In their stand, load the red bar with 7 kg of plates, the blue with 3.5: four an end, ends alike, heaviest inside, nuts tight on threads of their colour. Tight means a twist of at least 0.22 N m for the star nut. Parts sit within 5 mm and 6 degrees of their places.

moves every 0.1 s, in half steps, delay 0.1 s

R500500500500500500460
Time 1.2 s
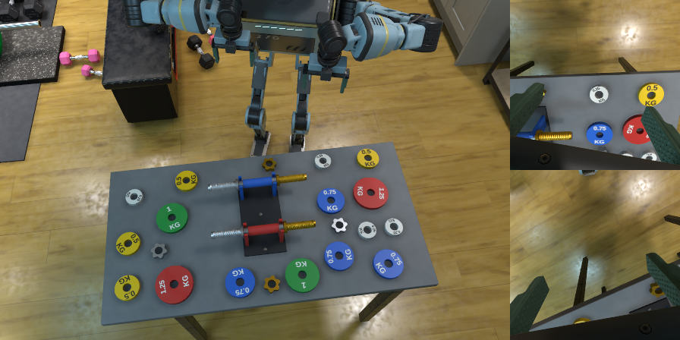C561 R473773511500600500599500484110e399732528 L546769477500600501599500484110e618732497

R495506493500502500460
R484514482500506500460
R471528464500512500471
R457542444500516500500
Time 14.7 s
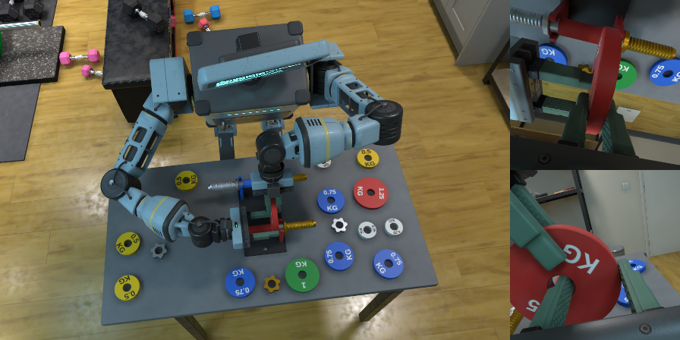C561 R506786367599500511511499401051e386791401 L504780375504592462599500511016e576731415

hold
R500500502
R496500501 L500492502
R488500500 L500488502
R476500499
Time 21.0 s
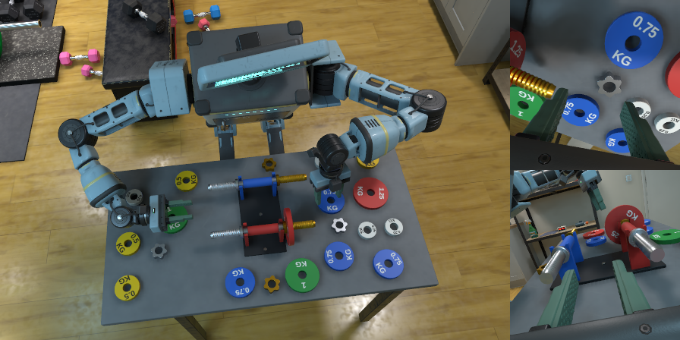C561 R439811389599500511511500401040e347784444 L550805397505598480593503537060e615750438

L591532557515480506500e553526598
L591532557515478506500
L591534557516478504500
L587538554516480504500
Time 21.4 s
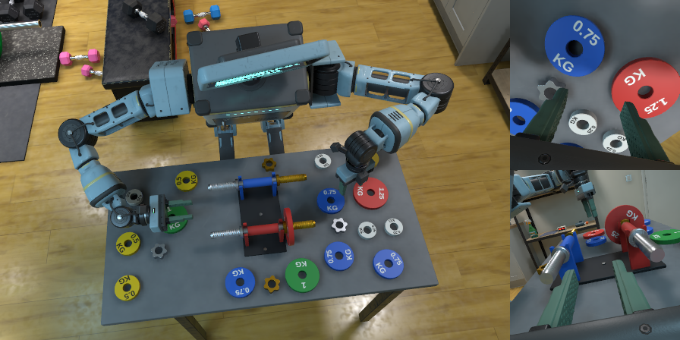C561 R439811389599500511511500401040e346784444 L570812409502600492586502552060e627757460

L571536544512484504500
L545534528508490501500
L520524513504494501500
L508510503
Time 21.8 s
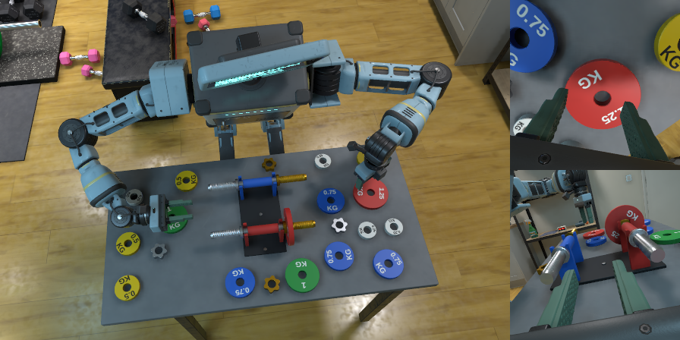C561 R439811389599500511511500401040e346784444 L583820417500600500580500560060e632763477

L502502500
hold
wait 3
R500502500 L498500498
hold
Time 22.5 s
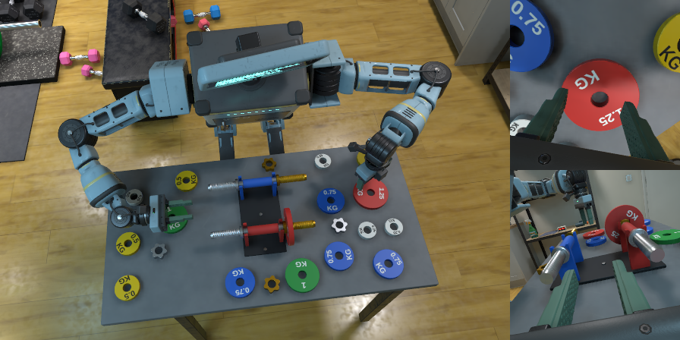C561 R439811389599500511511500401040e346784444 L583820418500600500579500561060e632764478

hold
hold
L499510492
L499524480
